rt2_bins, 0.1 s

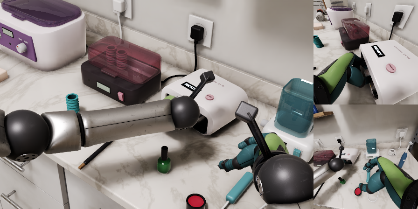R 549 -109 187, 11 70 -70, 99 -14 1, 45, tips 15 17 125, 24 77 125, 7 77 125, -10 40 66, -21 39 60. L 759 148 20, 61 -8 -79, -13 -99 0, 14, tips 16 -26 124, 15 -65 125, 7 -45 65, -10 -42 58, -22 -41 52. Camera 21 -349 709, 63 51 -59, 64 -77 2

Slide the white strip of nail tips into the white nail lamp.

0 128 128 128 128 128 128 135 128 128 128 128 128 128 128 128 128 128 128 128 128 128 128 128 128 128 128 128 128 255 128 129 128 128 128 128 128 128 128 128 128 128 128 128 128
